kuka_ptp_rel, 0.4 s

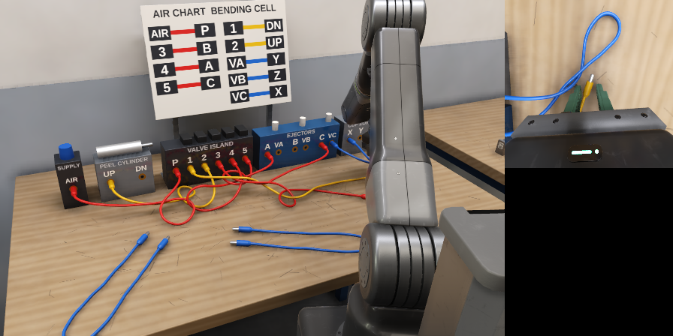R joints 8 56 72 -17 43 64, 669 -193 22, 13 -22 -97, -87 -50 0, 28. Torso joints 478. Base. Camera -433 259 642, 88 -6 -48, -6 -100 2

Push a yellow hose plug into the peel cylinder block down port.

PTP_REL {A1 0.99, A2 1.31, A3 -1.96, A4 0.37, A5 0.38, A6 -1.35}
